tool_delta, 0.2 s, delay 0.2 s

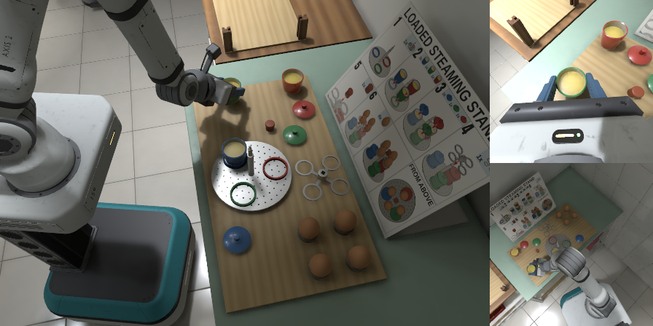R -66 705 668, 43 66 61, 82 0 -58, 56. Camera 770, -3 85 52, 100 4 0

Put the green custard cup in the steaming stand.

R507547423494500505492
